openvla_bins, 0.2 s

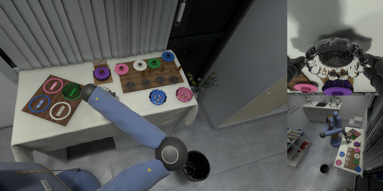R -271 -3 1096, -9 1 100, -100 1 -10, 115, tips 0 -69 177, 15 66 178, -15 71 179. Base. Camera 1908, 7 -51 -86

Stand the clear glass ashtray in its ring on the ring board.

130 123 109 128 128 128 168 128 128 128 128 128 128 128 128 128 128 128 128
